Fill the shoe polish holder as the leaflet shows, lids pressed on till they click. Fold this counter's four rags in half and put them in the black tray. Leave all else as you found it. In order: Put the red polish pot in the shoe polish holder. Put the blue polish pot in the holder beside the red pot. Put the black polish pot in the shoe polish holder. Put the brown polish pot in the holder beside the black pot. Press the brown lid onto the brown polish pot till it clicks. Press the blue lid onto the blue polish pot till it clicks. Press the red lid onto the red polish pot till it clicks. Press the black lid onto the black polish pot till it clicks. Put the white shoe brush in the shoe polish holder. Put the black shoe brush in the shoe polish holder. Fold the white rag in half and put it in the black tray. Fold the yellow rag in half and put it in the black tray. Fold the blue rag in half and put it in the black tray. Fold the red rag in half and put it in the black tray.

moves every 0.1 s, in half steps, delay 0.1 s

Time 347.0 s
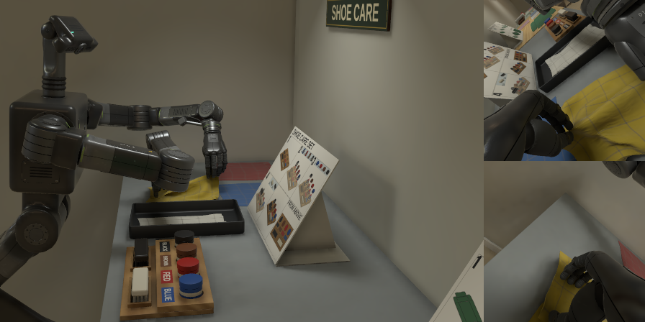C515 R432652704499600503486497599050t515514624i521579625m504579625r487580622l472582610e459606604 L478638710500600498486502599000t515459624i521444626m504445625r488450622l473448609e409600768

hold
R499498498
R498492496t501499501i500501500m500501500r500501500l500501500
R496482497500500500500
R495472496t500498501i500503500m500503500r500503500l500503500
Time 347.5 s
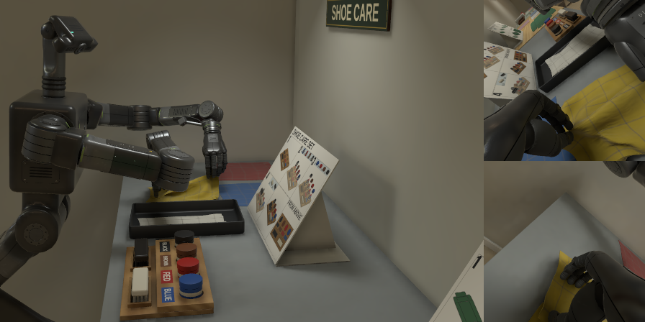C515 R432651704499600502486498599050t515514624i521579625m504579625r487580622l472582610e459605604 L478638710500600498486502599000t515459624i521444626m504445625r488450622l473448609e409600768

R495466494t500498500
R494466489i500503500m500503500l501502500
R497472486t500497499i500503500m500503500r500502500l501502500
R496480484m500502500r500502500
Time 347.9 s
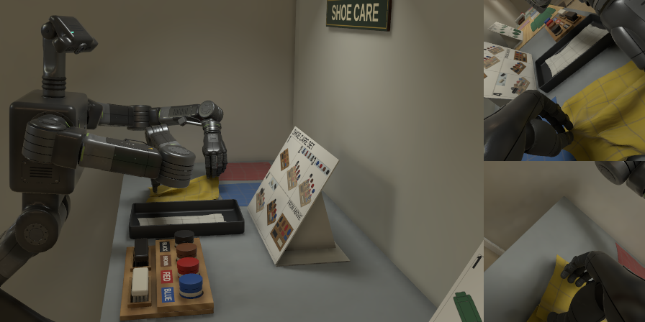C515 R431646703499600502486498599055t515512625i521582625m504582625r487583622l472585610e460603604 L478638710500600498486502599000t515459624i521444626m504445625r488450622l473448609e409600768

R498488488
hold
hold
hold
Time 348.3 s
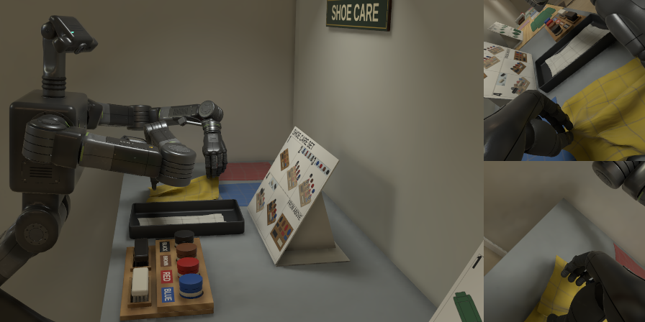C515 R431644701499600502486498599060t515509624i521584625m504584625r487585622l473587610e461602602 L478638710500600498486502599000t515459624i521444626m504445625r488450622l473448609e409600768

R499498489t500503500i500499500r500497500l500497500
R503502480t500509500i500496500m500498500r500494500l500494500
R505506475t500503500i500497500r500498500l500500499
R504512478t500504500i500495500m500495500r500497500l500497499
R500518487m500495500r500498500l500498500
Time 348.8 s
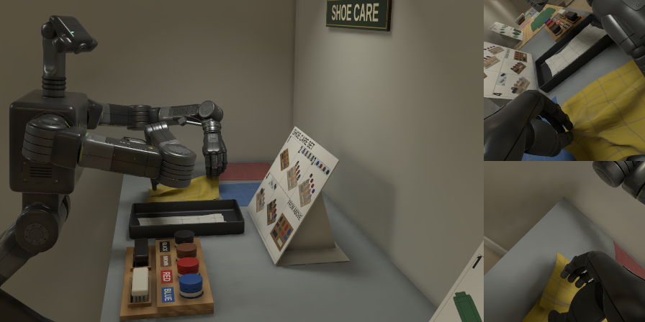C515 R432645698499600502486498599052t515514624i521581625m504582625r487581622l473583609e461602599 L478638710500600498486502599000t515459624i521444626m504445625r488450622l473448609e409600768

R499522494t501512499i500494500m500497500
R499522498t500501500i500499500m500498500
R499522498
R499518498
